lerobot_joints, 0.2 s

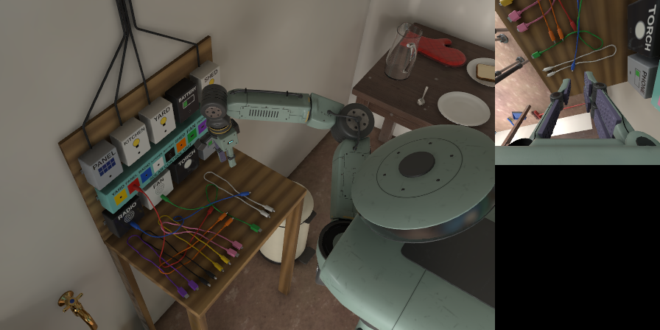R joints 67 117 -78 100 114 -103 146, 672 -123 203, -4 -14 -99, 94 -34 1, 23. Torso joints 604. Base. Camera 81 568 1250, 39 -51 -77, -80 -60 0
{"j1.pos": 67.3, "j2.pos": 116.9, "j3.pos": -77.9, "j4.pos": 100.2, "j5.pos": 113.7, "j6.pos": -102.9, "j7.pos": 146.2, "grip.pos": 19, "t1.pos": 603.9, "forward.pos": 0.0, "left.pos": 0.0, "turn_left.pos": 0.0}

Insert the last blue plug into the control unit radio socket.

{"j1.pos": 71.4, "j2.pos": 115.3, "j3.pos": -81.4, "j4.pos": 104.0, "j5.pos": 113.7, "j6.pos": -99.2, "j7.pos": 160.4, "grip.pos": 19, "t1.pos": 604.3, "forward.pos": 0.1, "left.pos": 0.0, "turn_left.pos": 0.0}
